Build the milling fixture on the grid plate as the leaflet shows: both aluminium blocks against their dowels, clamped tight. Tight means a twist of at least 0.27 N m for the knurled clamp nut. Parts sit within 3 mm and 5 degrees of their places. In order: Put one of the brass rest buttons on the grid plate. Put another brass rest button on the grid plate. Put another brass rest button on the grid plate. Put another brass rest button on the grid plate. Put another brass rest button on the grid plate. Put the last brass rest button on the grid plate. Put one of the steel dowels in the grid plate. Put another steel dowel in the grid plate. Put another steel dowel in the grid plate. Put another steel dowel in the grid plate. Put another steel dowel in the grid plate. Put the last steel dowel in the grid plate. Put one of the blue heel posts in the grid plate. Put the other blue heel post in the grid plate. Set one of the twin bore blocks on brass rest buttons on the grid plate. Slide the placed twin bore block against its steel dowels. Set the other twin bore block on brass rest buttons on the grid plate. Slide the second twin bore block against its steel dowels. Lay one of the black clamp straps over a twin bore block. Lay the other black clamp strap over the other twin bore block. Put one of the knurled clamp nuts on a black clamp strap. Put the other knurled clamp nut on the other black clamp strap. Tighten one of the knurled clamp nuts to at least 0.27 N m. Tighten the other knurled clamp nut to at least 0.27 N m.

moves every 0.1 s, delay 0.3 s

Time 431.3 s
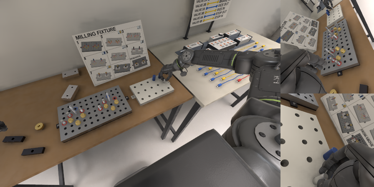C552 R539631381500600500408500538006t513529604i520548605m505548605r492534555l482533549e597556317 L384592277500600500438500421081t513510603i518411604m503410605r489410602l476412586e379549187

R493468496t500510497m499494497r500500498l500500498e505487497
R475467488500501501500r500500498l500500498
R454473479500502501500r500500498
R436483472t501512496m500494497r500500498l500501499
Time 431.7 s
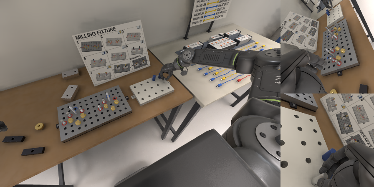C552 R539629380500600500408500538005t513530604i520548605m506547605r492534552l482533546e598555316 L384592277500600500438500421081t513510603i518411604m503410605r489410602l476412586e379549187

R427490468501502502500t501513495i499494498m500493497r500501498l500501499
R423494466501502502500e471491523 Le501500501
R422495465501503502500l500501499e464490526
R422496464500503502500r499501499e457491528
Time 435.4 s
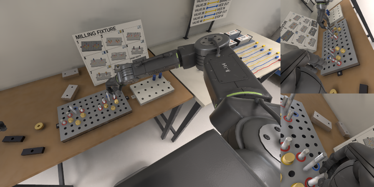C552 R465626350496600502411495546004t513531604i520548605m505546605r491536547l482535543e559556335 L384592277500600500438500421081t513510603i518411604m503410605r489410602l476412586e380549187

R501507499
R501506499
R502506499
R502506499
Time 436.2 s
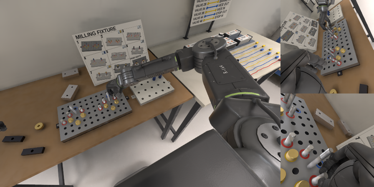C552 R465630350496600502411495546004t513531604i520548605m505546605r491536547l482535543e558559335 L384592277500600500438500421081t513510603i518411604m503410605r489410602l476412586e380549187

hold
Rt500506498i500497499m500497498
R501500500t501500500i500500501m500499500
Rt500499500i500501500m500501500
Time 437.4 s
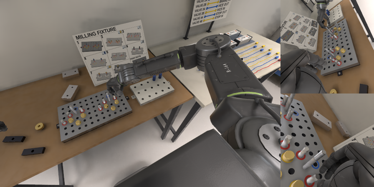C552 R468625351496600503411495545009t512527604i520550605m505549605r491536547l482535543e561555335 L384593277500600500438500421081t513510603i518411604m503410605r489410602l476412586e380549187

R576496549500490499500r500500503l500500503
R576497548500489498500r500500502
R575498547500489498500
R571506543499489499500r500500502l501500501
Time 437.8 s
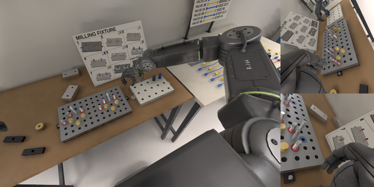C552 R485621362497600501407497536028t512519604i520559605m505560605r492534552l482533547e575549331 L384593277500600500438500421081t513510603i518411604m503410605r489410602l476412586e380549187

R562515538499490499500
R543526525500493499500r500500501
R523530513e491516504
R509524504e492510504
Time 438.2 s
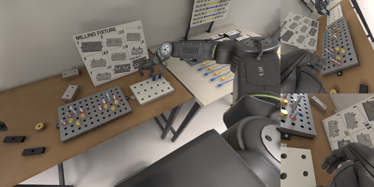C552 R512621380499600500403499524029t512519604i520560605m505560605r492534554l482533549e585554326 L384593277500600500438500421081t513510603i518411604m503410605r489410602l476412586e379549187

R502514500
hold
hold
hold
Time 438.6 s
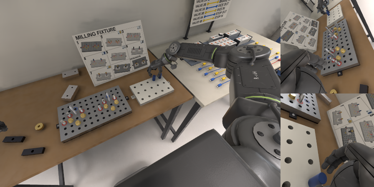C552 R523629386500600500402500518029t512519604i520560605m505560605r492534555l482533550e583559326 L384592277500600500439500421081t513510603i518411604m503410605r489410602l476412586e379549187

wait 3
R499499499
hold
hold
R500499499
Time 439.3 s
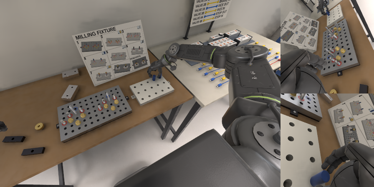C552 R523630387500600500402500518029t512519604i520560605m505560605r492534555l482533550e583559326 L384592277500600500438500421081t513510603i518411604m503410605r489410602l476412586e380549187

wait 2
R501499498t501504500i500496500m500495500
R502500498t501507500i500493500m500492500
Rt500504500i500496500m500497500
Rt500505499i500498499m500498499
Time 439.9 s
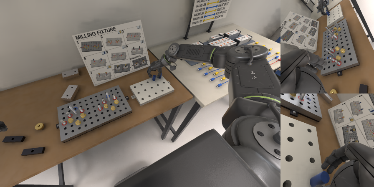C552 R523630387500600500402500518028t512519604i520560605m505560605r492534555l482533550e583559327 L384592277500600500438500421081t513510603i518411604m503410605r489410602l476412586e380549187

Rt500500501i500498500m500498500
Rt500502500i500496500m500496500
Rt500497500m500501500
Rt500503500i499500500m500499500
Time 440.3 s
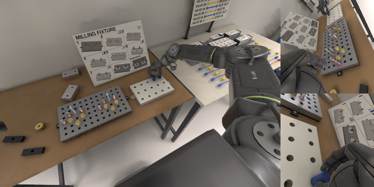C552 R523630386500600500402500518017t513525604i520554605m505555605r492534555l482533550e583559326 L384592277500600500438500421081t513510603i518411604m503410605r489410602l476412586e379549187

Rt501511497i499498499m500496498r500500499l500500499
Rt501514496i499496498m500494497r500500498l500500498
Rt501510497m500495498r500500498
R500498499t501510497i500494498m500494498r500500498l501500498
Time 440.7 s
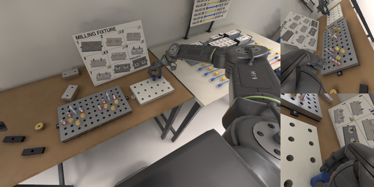C552 R523630386500600500402500518016t513524604i519552605m505553605r492534555l482533549e583559326 L384592277500600500438500421081t513510603i518411604m503410605r489410602l476412586e380549187

R500495499r500500498l501500498
R500489499t500511497r500500498
R499477498r500500498l500500498
R495466496500499500500
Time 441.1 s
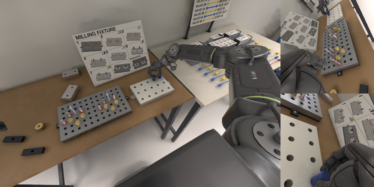C552 R523630386500600500402500518014t513526604i520552605m505553605r492534553l483533547e583559326 L384592277500600500438500421081t513510603i518411604m503410605r489410602l476412586e379549187

R478462488500497500500r500500498l500500498
R459466478500496500500t501513496i498494498m499493497r500500498e493483506
R441477469500495500500t501515495i498493498m499492497r500501498l500501499e482485511
R430487464500494500500l500501499e474489514
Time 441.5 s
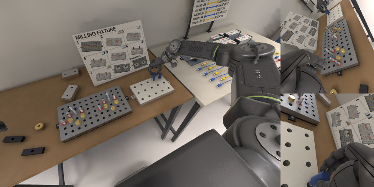C552 R523625386500600500402500518013t513526604i520552605m506553605r492534550l482533545e585557326 L384592277500600500438500421081t513510603i518411604m503410605r489410602l476412586e379549187

R425495461500494501500t501516495i499492498m500491497r500501499e466492517
R424499460500494501500r500501499l500501499e461494517
R424499460500494501500e455494517
R424499460500494501500e449494516
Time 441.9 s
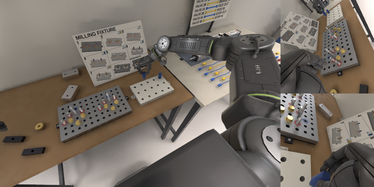C552 R504617377501600500401501512013t513527604i519552605m505552605r492535548l482534543e581552328 L384592277500600500438500421081t513510603i518411604m503410605r489410602l476412586e379549187

R424499459500494501500e445495514
R424499460500494501500e441495511
R424499460500494500500e438496507
R425499460500494500500e432499504
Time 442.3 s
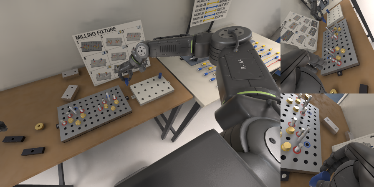C552 R479617364500600500400500505013t513527604i520551605m505552605r492536547l482535543e568549333 L384592277500600500438500421081t513510603i518411604m503410605r489410602l476412586e380549187

R425499460500494501500e431499499
R424498460500494501500
R424499460500494501500
R425500461500494501500
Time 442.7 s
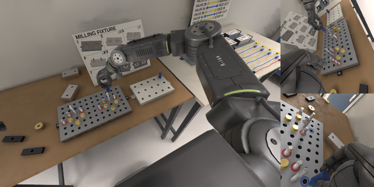C552 R455616352501600500400501498013t513527604i520551605m505552605r492536547l482535543e548547336 L384592277500600500439500421081t513510603i518411604m503410605r489410602l476412586e380549187

R429504462500494501500e430517478
R436509466500495501500e435520474
R455519475500496501500e451523477
R474524486e469523483
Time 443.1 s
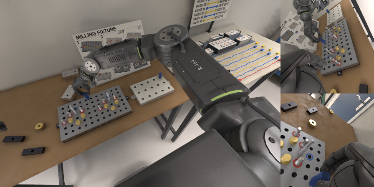C552 R430617339501600500400501491013t513527604i520551605m505552605r492536547l482535543e526549334 L384592277500600500439500421081t513510603i518411604m503410605r489410602l476412586e380549187

R491521494
hold
R501503500501500501500
hold
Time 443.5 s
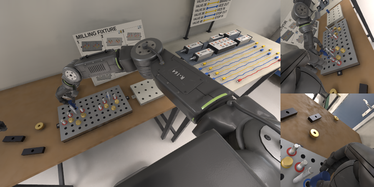C552 R416622332501600499401501487013t513527604i520551605m505552605r492536547l482535543e509555327 L384592277500600500439500421081t513510603i518411604m503410605r489410602l476412586e381549188

R501499499
hold
hold
R502500500
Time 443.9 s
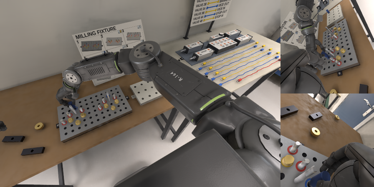C552 R415624332500600500401500487013t513527604i520551605m505552605r492536547l482535543e508557325 L384591277500600500438500421081t513510603i518411604m503410605r489410602l476412586e380549187

R502501500
R502502500
R502503499
R502503499
R502503499
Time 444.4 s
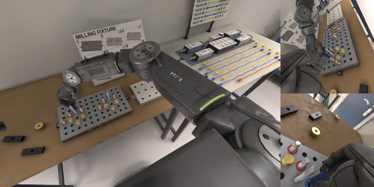C552 R415625332500600500401500487013t513527604i520551605m505552605r492536547l482535543e508557325 L384592277500600500438500421081t513510603i518411604m503410605r489410602l476412586e380549187

R502504499
R502505499
R502505499
R502505500
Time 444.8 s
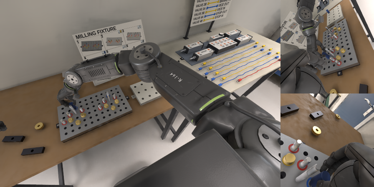C552 R415626332500600500401500487013t513527604i520551605m505552605r492536547l482535543e508558325 L384592277500600500438500421081t513510603i518411604m503410605r489410602l476412586e380549187

R502505499
R502504499
hold
hold
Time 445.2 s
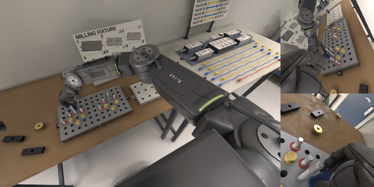C552 R415628332500600500401500487013t513527604i520551605m505552605r492536547l482535543e508559325 L384592277500600500438500421081t513510603i518411604m503410605r489410602l476412586e380549187

Rt500512496i499495498m500493497
Rt500504499i500498499m500498499
Rt500499500i500501500m500501500
R502497500t500499500i500501500
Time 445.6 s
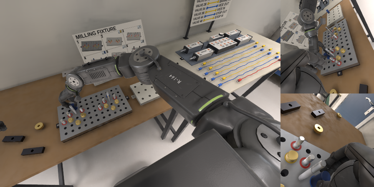C552 R415629332500600500401500487013t513527604i520551605m505552605r492536547l482535543e508560325 L384592277500600500438500421081t513510603i518411604m503410605r489410602l476412586e380549188

R503484500t500499500i500502500m500502500
R506470502t500501500i500501500m500501500
R522461510t500497500i500503500m500503500
R542462519500501500500t500494500i500506500m500506500r500499503l500499501e541471521 Le499499502
R561474529l500498505e557475525
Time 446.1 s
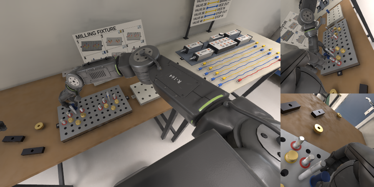C552 R416628332500600500401500487017t513524604i520553605m505554605r492536547l482535543e508560325 L384592277500600500438500421081t513510603i518411604m503410605r489410602l476412586e380549187

R572486535499502500500r500498504l500499503
R578495538r500499505
R580499538499502500500l501499502e571501513
R580500538l501499503e570502507
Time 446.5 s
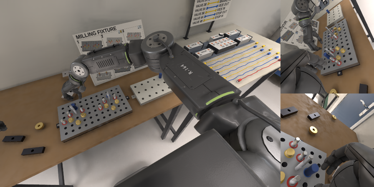C552 R425617337500600501401500488027t513520605i520559605m505559605r492535550l482534544e519551331 L384592277500600500438500421081t513510603i518411604m503410605r489410602l476412586e380549188

R580500538500502499500r500500502
R580500539
R581500539l500500501
R581501540500501499500l500500501e556507490
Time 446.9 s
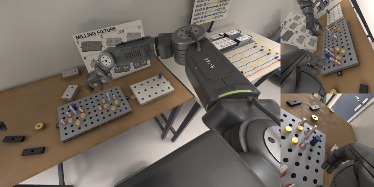C552 R449616349499600500401499490029t513519604i520560605m505560605r492534554l482533548e542550336 L384592277500600500438500421081t513510603i518411604m503410605r489410602l476412586e380549187

R581500539e549506489
R581500539500502500500e544505488
R580500539e540507486
R580501539499502500500e533508487
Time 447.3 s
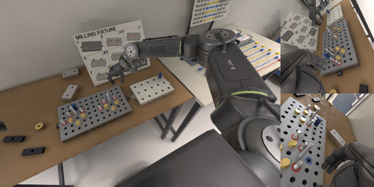C552 R474616362500600501400500491029t513518604i520560605m505560605r492534556l482533549e562552335 L384592277500600500438500421081t513510603i518411604m503410605r489410602l476412586e380549187

R580500539499502499500e526506488
R580500539e519506490
R578502538500502499500e512505493
R569516533e501511499
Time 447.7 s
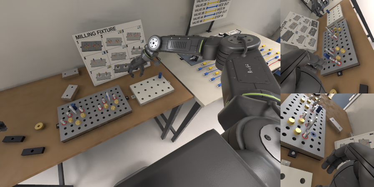C552 R499616375499600500400499493029t513518604i520560605m505560605r492534556l482533550e576554330 L384592277500600500438500421081t513510603i518411604m503410605r489410602l476412586e380549187

R557530527
R537538517
R520538509
R507527502
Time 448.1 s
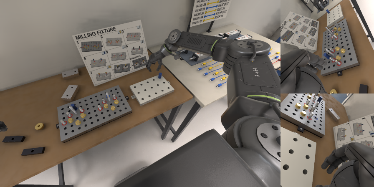C552 R524617387500600500400499495029t513518604i520560605m505560605r492534556l482533550e581556328 L384592277500600500438500421081t513510603i518411604m503410605r489410602l476412586e379549187

hold
hold
hold
R501500499
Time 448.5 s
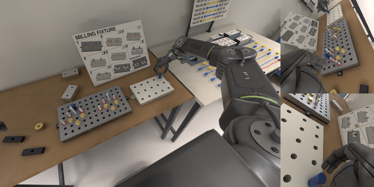C552 R533629391500600499400500495029t513518604i520560605m505560605r492534556l482533550e577562329 L384592277500600500439500421081t513510603i518411604m503410605r489410602l476412586e379549187

hold
Rt500505500i500496500m500495500
R500501500
Rt500505500i500492500m500495500
Rt500504500i500496500m500495500
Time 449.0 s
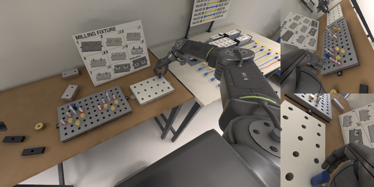C552 R533630392500600500400500495029t513518604i520560605m505560605r492534556l482533550e577563329 L384592277500600500438500421081t513510603i518411604m503410605r489410602l476412586e379549187

Rt500504500i500496500m500495500
Rt500502500i500501500m500496500
Rt500504499i499498500m500498499r500500499
Rt501509497i499495499m500497498r500500498l500500498
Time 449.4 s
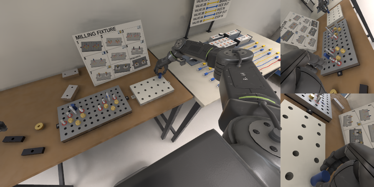C552 R533631392500600500400500495017t513524605i520553605m505554605r492534556l482533550e577563329 L384592277500600500438500421081t513510603i518411604m503410605r489410602l476412586e380549187

Rt501512496i499494498m500495497r500500497
Rl501500498
R500497499t501512496i499493498m500493497r500500498l501501498
R500493499r500500498
R500484499r500500498l500500498
R498473498r500500498l500500498
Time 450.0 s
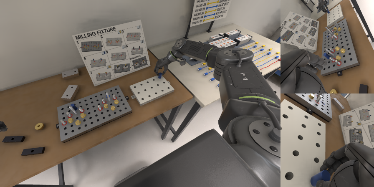C552 R533631392500600500400500495013t513526604i520552605m505552605r492534553l483533548e577563329 L384592277500600500438500421081t513510603i518411604m503410605r489410602l476412586e380549187

R487468492
R468470482t500513496r500500498l500500498e509482498
R450478473500499500500t501514496i499492498r499500498l500501498e503486501
R437486467500498500500t501516495i499492497m499492497r499501498e495490504
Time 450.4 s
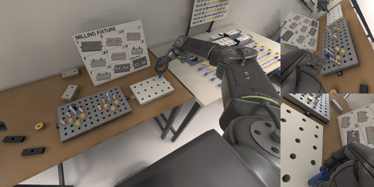C552 R533626392500600500400500495013t513526604i520552605m505552605r492533550l483533545e578562328 L384592277500600500438500421081t513510603i518411604m503410605r489410602l476412586e380549187

R431492464500497501500t502517494i498491497e488492506
R429495463r500501499e482495509
R429496463500498501500i498492497r500501499l500501500e477494510
R429497462500498501500e471494512
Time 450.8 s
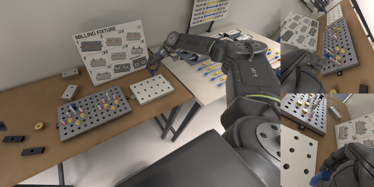C552 R517619384501600500400501494012t513526604i520551605m505552605r491534548l482534543e580556328 L384592277500600500438500421081t513510603i518411604m503410605r489410602l476412586e379549187

R429496462500497501500
R428497462
R429496463500498501500
R429496463500498501500e450495511
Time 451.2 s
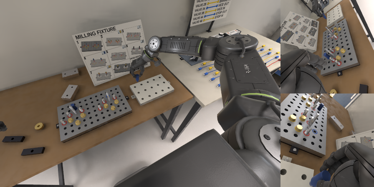C552 R494618372500600501400501492012t513527604i520552605m504552605r492535547l482535543e574554331 L384592277500600500438500421081t513510603i518411604m503410605r489410602l476412586e380549187

R432499464500498501500e449496508
R437505466500498500500e448498505
R450514473500498500500e456507502
R469522483e469513500
